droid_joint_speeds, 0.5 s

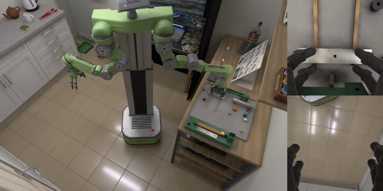R joints 101 -34 69 80 114 155 32, 21 -513 144, 0 0 -100, 95 -31 0, 126, tips 18 -74 147, 18 74 147, -18 74 147, -18 -74 147. L joints 91 18 55 6 40 -101 -2, 110 689 31, 15 -9 -98, -52 -86 0, 70, tips 19 43 145, 18 -43 145, -18 -43 145, -18 43 145. Torso joints 787. Base. Camera 1136 77 1341, -62 -2 -79, 2 100 -4

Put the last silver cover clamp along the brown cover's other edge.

[0.00, 0.00, 0.00, 0.00, 0.00, 0.00, 0.00, 0.00, 0.000, 0.000, 0.000, 0.000, 0.000, 0.000, 0.000, 0.000, 0.000, 0.000, 0.000, 0.000, -0.08, -0.14, 0.13, 0.02, 0.00, 0.02, 0.07, 0.45, 0.000, 0.000, 0.000, 0.000, 0.000, 0.000, 0.000, 0.000, 0.000, 0.000, 0.000, 0.000, 0.000, 0.000, 0.000, 0.000]
